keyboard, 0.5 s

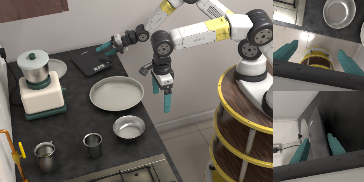R -238 1118 1709, -90 43 -3, 41 87 27, 50. L 66 942 1088, 0 100 0, -30 0 95, 110. Camera 1160, -2 63 77, 100 3 0

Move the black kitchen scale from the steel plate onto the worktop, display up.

R> d16 f1 w9 i2 l2 x1
